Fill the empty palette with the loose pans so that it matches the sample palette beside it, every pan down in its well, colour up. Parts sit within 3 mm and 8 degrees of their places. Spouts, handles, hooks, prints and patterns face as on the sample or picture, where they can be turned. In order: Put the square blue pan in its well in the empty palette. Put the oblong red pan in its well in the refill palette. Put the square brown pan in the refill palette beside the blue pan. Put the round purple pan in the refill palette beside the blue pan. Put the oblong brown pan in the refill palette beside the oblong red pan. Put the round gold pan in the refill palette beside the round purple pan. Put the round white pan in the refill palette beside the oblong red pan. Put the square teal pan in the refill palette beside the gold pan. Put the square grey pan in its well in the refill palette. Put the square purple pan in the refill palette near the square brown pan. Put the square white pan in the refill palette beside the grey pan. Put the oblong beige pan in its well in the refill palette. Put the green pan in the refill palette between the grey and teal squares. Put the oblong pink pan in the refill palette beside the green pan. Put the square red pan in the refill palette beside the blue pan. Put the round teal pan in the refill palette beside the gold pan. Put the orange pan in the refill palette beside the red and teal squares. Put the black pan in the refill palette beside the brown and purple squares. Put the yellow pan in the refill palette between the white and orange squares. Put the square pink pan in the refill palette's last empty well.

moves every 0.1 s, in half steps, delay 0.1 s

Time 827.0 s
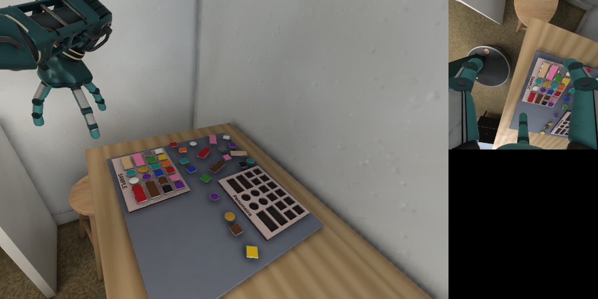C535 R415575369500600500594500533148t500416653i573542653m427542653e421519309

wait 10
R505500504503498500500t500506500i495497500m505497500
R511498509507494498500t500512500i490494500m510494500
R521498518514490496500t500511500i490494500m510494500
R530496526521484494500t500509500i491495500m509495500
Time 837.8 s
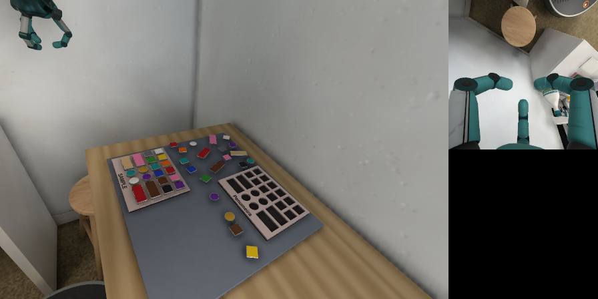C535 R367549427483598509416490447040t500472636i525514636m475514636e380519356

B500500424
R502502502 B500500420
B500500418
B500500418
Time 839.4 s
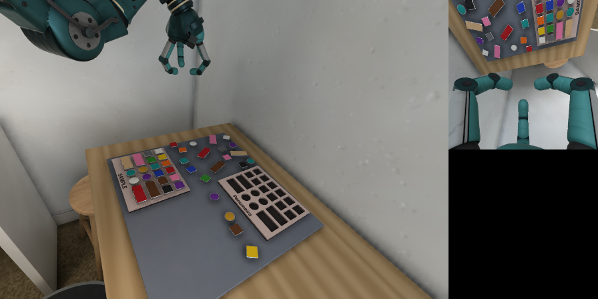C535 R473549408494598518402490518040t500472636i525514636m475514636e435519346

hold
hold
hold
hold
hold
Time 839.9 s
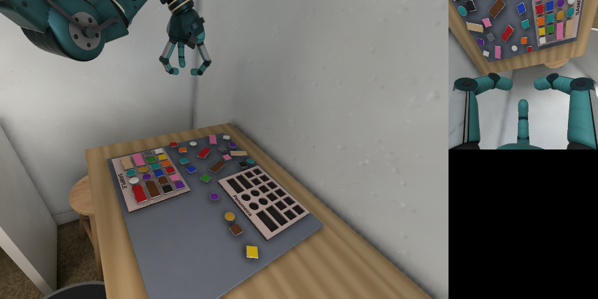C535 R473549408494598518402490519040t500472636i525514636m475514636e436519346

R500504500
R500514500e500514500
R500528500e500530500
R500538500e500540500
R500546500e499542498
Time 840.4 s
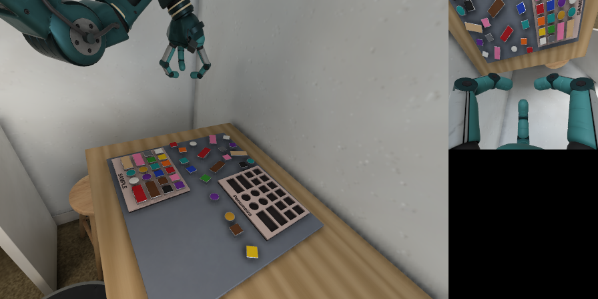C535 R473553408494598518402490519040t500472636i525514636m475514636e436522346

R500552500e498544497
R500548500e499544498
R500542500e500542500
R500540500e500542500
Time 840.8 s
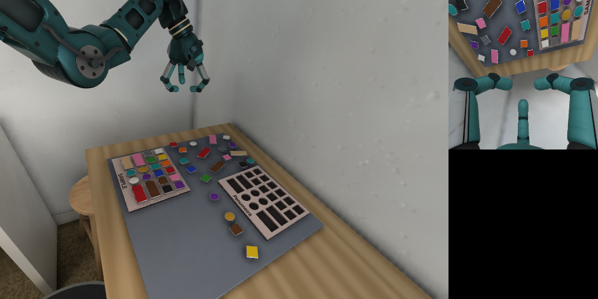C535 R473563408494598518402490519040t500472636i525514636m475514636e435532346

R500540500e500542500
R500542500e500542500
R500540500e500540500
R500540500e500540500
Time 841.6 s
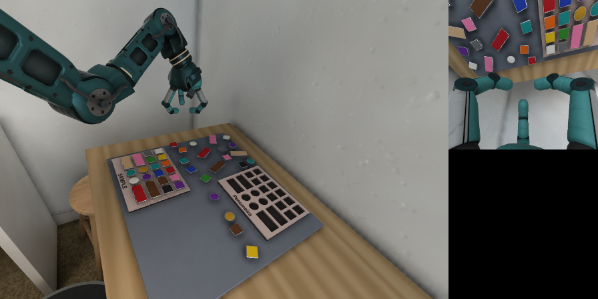C535 R473581408494598518402490519040t500472636i525514636m475514636e436549346

R500544500e500544500
R500542500e500544500
R500536500e501542502
R500526500e502536503
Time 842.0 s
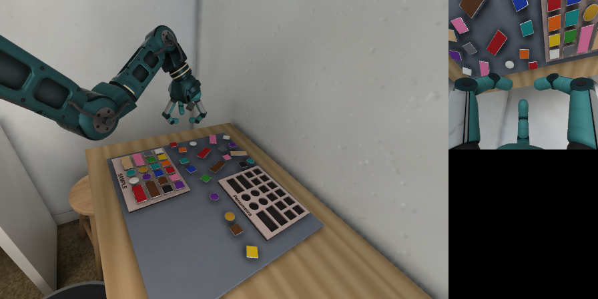C535 R473590408494598518402490519040t500472636i525514636m475514636e436559346

R500514500
hold
hold
hold
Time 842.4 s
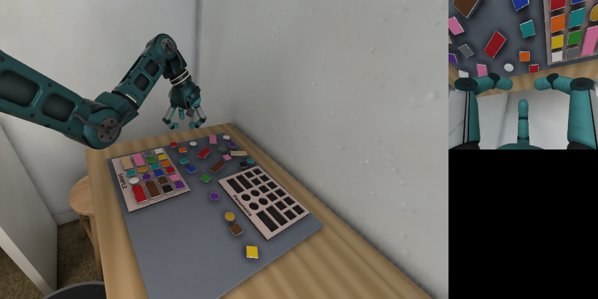C535 R473593408494598518402490519040t500472636i525514636m475514636e436563346

hold
hold
R504508489500496500500
R509516478500490500500
R515528461500480500500
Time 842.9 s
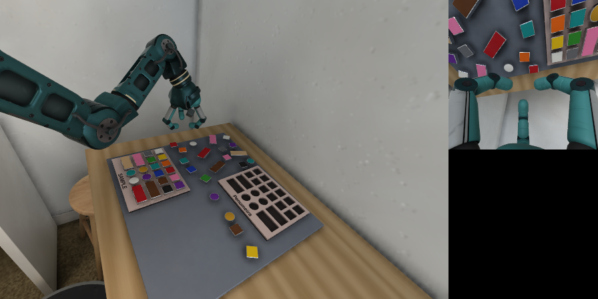C535 R473594407494598518402490518040t500472636i525514636m475514636e436564346

R520540444500474500500
R525552428500472500500
R530556421500472500500
R528554425500472500500
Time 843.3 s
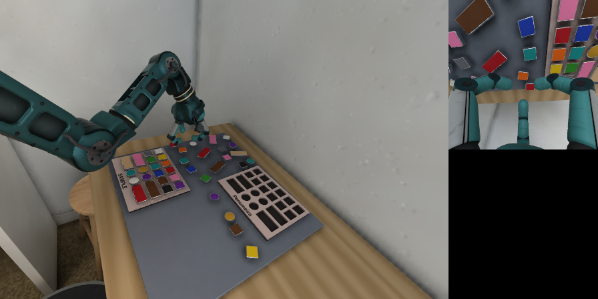C535 R477602396491598516400490501040t500472636i525514636m475514636e436571335

R523548434500472500500
R516534455500478500500
R509522473500486500500
R505514486
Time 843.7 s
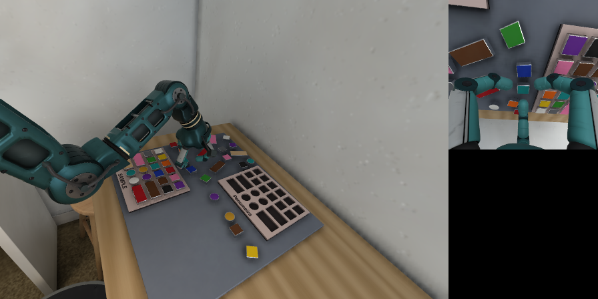C535 R482612382487598514402490481040t500472636i525514636m475514636e435577322

R502510496500498500500
hold
R500502500
hold
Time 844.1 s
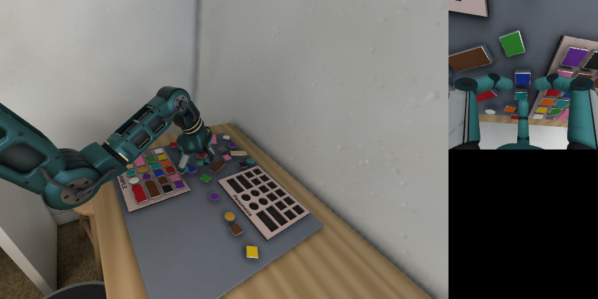C535 R483614381487598514403490478040t500472636i525514636m475514636e434578321

hold
hold
R500510500
R501520502
R501516502
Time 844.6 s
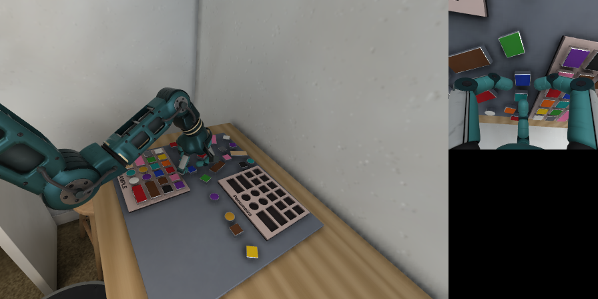C535 R483616381487598514403490478040t500472636i525514636m475514636e434578320

R500508500
hold
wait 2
Rt500505500i495497500m505497500
Rt500511500i490494500m510494500
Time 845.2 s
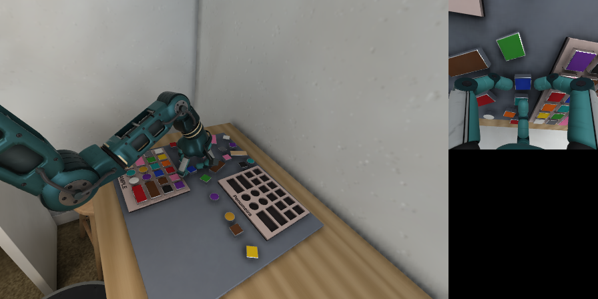C535 R483617381487598514403490479040t500472636i525514636m475514636e434578320

Rt500511500i489494500m511494500
Rt500501500i499499499m501499499
Rt500499497i497498496m499501498
hold
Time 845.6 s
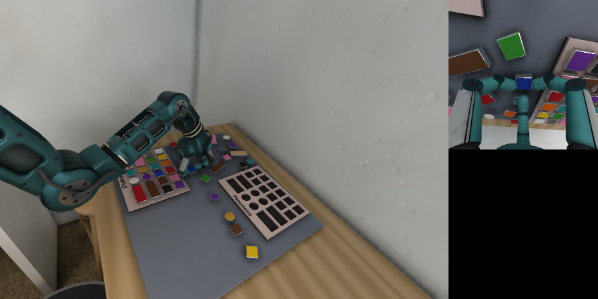C535 R483617381487598514403490479026t500478638i521512639m484509637e434578320

Rt500503498i495497497m502499499
Ri496498499
R500494500
R500486500
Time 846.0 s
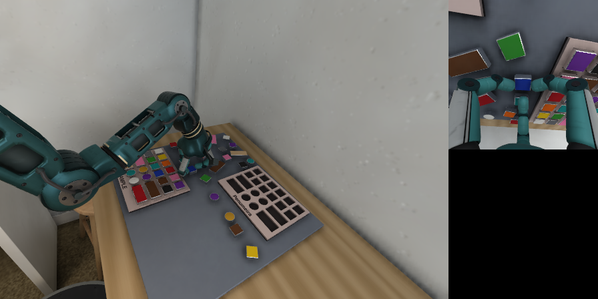C535 R483617381487598514403490479028t500476637i520512637m483510635e434578320

R501476502
R503472500
R510476497
R521486491500502500500
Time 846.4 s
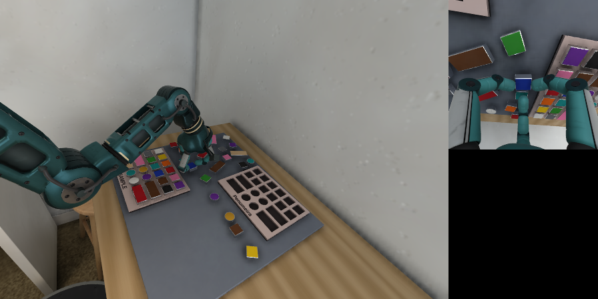C535 R483613381487598514403490479027t500477637i520512638m484509635e435578321

R543492484500504500500
R566494477500504500500
R585498472500504500500
R595500470500506500500
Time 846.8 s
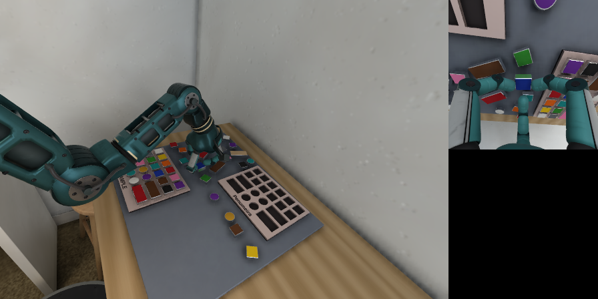C535 R492611378487598514402490481027t500477637i520512638m484509635e440576322

R600500466500506500500i495497497
R600500466500506497500
R597500466500506497500
R596498467500506500500
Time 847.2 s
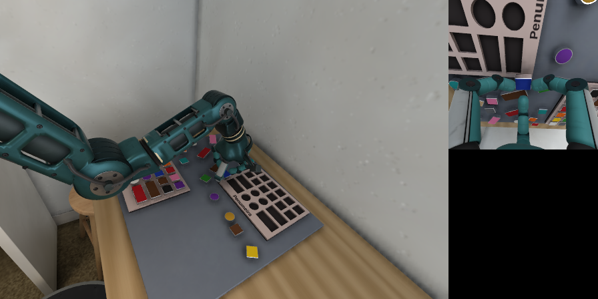C535 R513611371488598515402490485027t500476637i520512637m484509635e452571322

R598498467500506500500
R598500467500506497500
R588500470500504497500
R574498475500504497500
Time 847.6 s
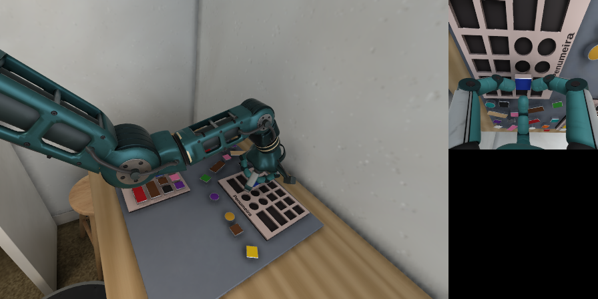C535 R534611364488598515401490489027t500476637i520512637m484509635e465561322

R552498483499504498500
R531500488499504498500
R515510496
R504520499
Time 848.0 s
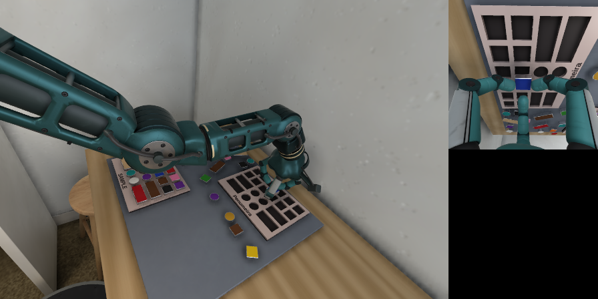C535 R546611360489598515401490491027t500476637i520512637m484509635e475552322

R500520500
R500512500
hold
hold
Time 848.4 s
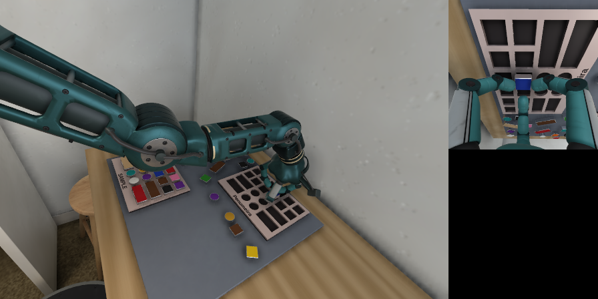C535 R547614360489598515401490492027t500476637i520512637m484509635e475551322

hold
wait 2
R499500498503500500500
R496500498504498499500
R498502497
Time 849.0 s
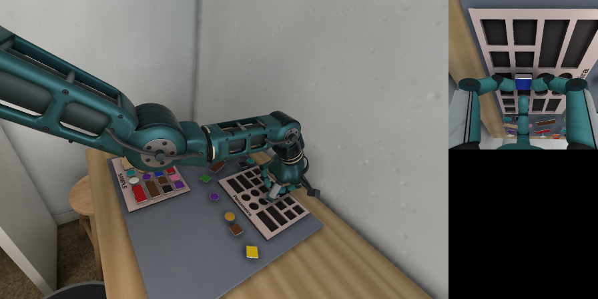C535 R547614360489598516401491492027t500476637i520512637m484509635e475552322

R499502498502500499500
R500504500
R500506500
R500508500
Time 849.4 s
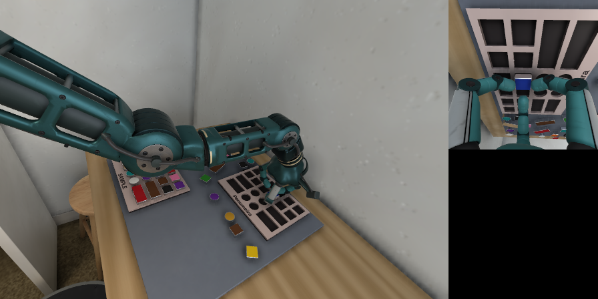C535 R546615359490598518401492491027t500476637i520512637m484509635e474553321

R500508500
hold
hold
hold
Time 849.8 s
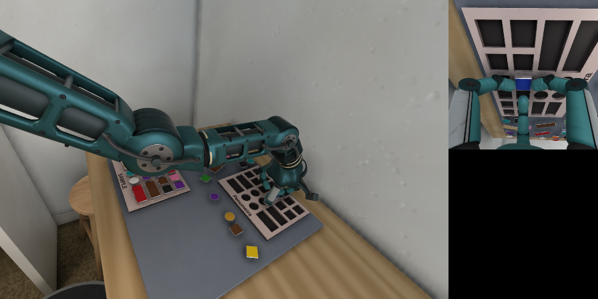C535 R546616359490598518401492491027t500476637i520512637m484509635e474553321

R500498500t500501499i498498499
R500496500t500501500i499500500
R500488500t500499500i501501500m499501500
R498482501t500498500i502501500m498501500
R492484506500506500500t500497500i503502500m497502500
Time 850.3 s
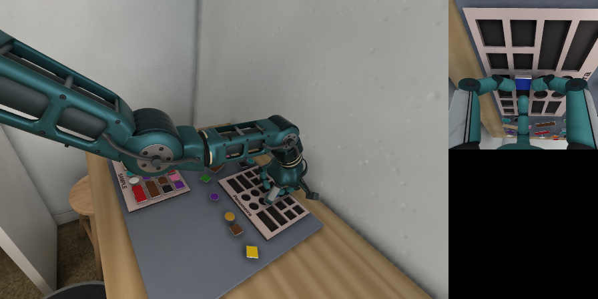C535 R546615359490598518401492491027t500476637i520512638m484509635e474553321

R483492513501514502500t500495500i504502500m493504501
R469496529501522502500t500497499i503502499m493504501
R455496543500530500500m495503501
R440498554500534500500
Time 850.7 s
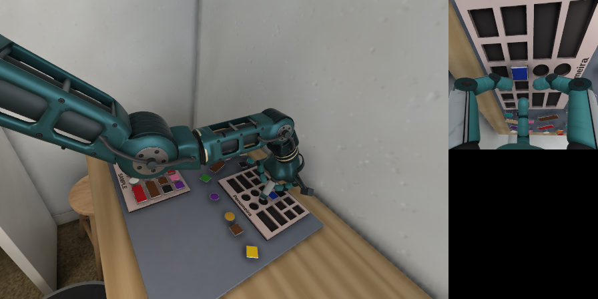C535 R543613362491598519400491500037t500472637i524514637m478512635e471556322

R432500560501536502500m499501501
R431500561501536502500
R431500561500534503500
R431500561500534503500
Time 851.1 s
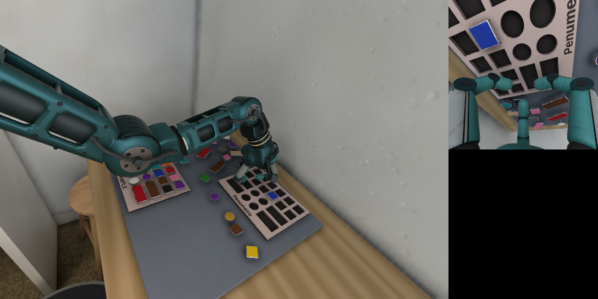C535 R529612375496598521404491526040t500471636i525514637m476514636e461562328

R432500562501534502500
R432500562500534500500
R431500561500536500500
R432500563501536502500
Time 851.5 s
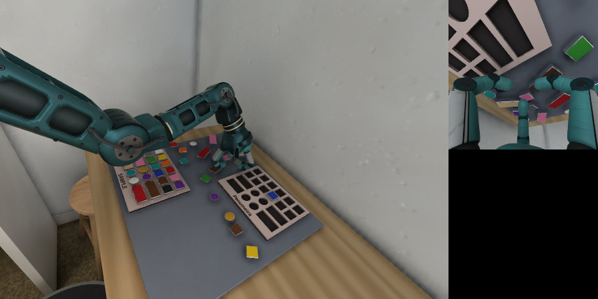C535 R515612388501598522414490549040t500471636i525514637m476514637e453562336

R434500561501534502500
R439500555501534502500
R447500546501534502500
R461502535501526502500
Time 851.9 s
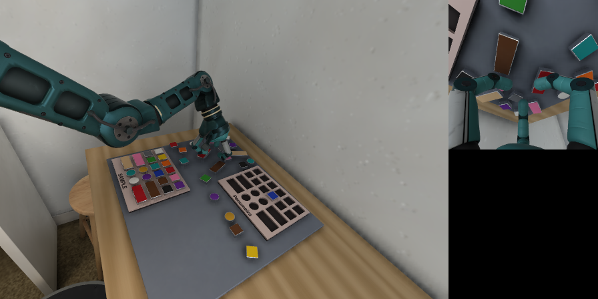C535 R500612400507597521429490570040t500471636i525514637m476514637e447559346

R476504521500518503500
R490506510
R498508501
hold
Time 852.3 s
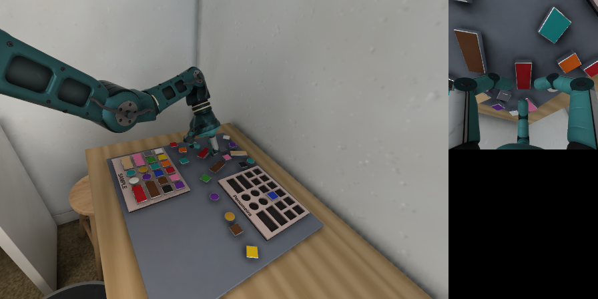C535 R495613406509598520441489580040t500471636i525514637m476514637e446554351

hold
hold
R500500500
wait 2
R501510502
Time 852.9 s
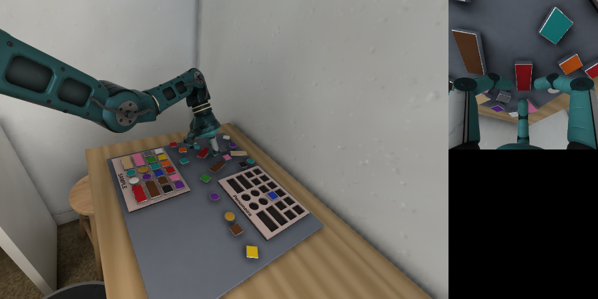C535 R495614406509598520440489579040t500471636i525514637m476514637e446555351

R500520503
R498516501
R500508500
hold
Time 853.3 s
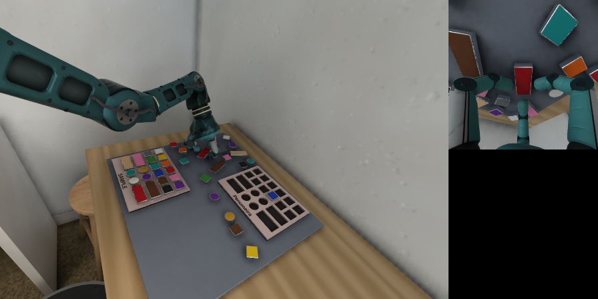C535 R495617406509598520440489579040t500471636i525514637m476514637e446554351

hold
R500500500
hold
Rt500503500i498499500m503499500
Rt500509500i493496500m507496500
Rt500512500i490494500m511494500
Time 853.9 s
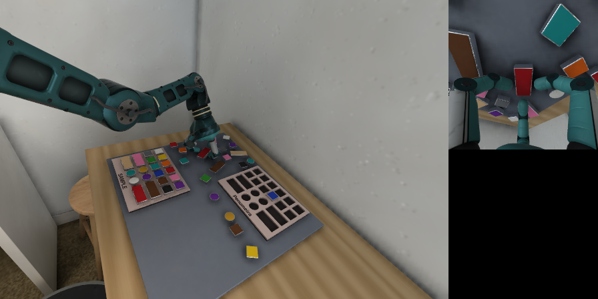C535 R495617406509598520440489579039t500472636i525514637m476514637e446554351

Rt500510500i490494500
Rt500499498i498499497m501500498
Ri497498496
hold
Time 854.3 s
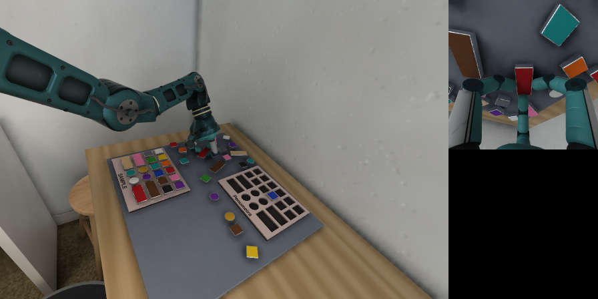C535 R495617406509597520440489579026t500478638i521512639m486508636e446554351

Rt500503499i496498498m501499500
hold
R500492500
R500486500
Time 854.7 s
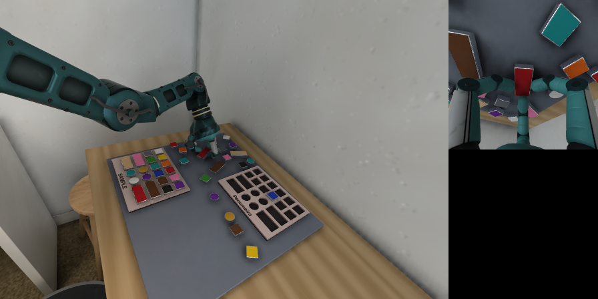C535 R495617406509598520440489579027t500476637i520512637m484509635e446554351

R500478500
R500474497500498500500
R505474491502494499500
R514482479500488500500
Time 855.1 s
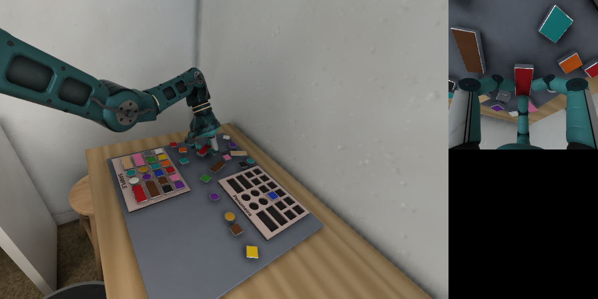C535 R495613406509597521440489579026t500476637i520512637m485509635e446555351

R528490458500478500500
R541494438500470500500
R551498423500466500500
R557498416500466500500
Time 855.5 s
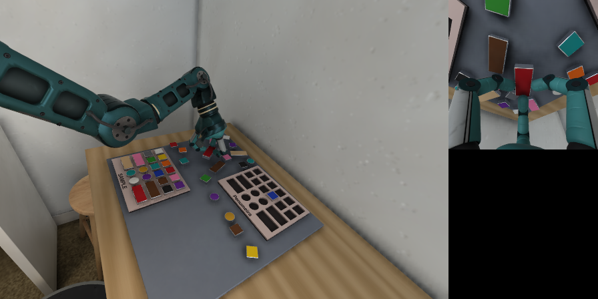C535 R500610398506597522429489569026t500476637i520512637m485509635e447561343

R559500409500466500500
R559500409499464498500
R560500411499464498500
R560500411500466500500
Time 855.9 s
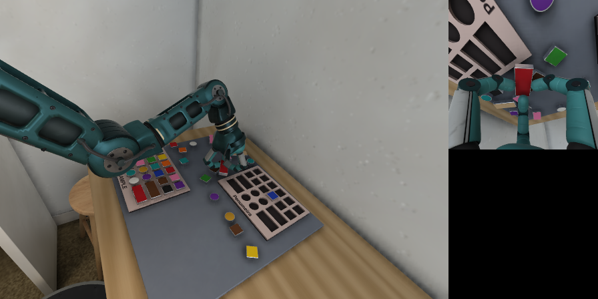C535 R512610379500597523413489549026t500476637i520512637m485509635e451567330

R559500409500466500500
R559500409500466500500
R560500411499466498500
R558500412499466498500
